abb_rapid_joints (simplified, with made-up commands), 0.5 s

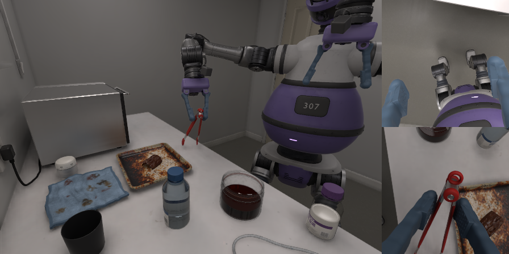R joints 116 61 -122 99 -73 48 -11, 564 -307 174, 38 35 -85, 68 -74 0, 23. L joints 109 13 -88 82 -72 99 -109, 479 23 294, 0 0 -100, 0 -100 0, 100. Torso joints 199. Camera 1048 -32 346, -79 -50 -35, -53 85 0
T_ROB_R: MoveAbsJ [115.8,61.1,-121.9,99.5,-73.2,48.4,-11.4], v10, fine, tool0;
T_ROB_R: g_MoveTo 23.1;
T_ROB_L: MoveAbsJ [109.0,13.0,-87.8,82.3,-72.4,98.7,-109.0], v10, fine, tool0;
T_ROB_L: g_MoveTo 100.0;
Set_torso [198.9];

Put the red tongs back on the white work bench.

T_ROB_R: MoveAbsJ [107.1,37.8,-123.0,79.6,-69.7,60.2,-10.7], v200, fine, tool0;
T_ROB_R: g_MoveTo 22.0;
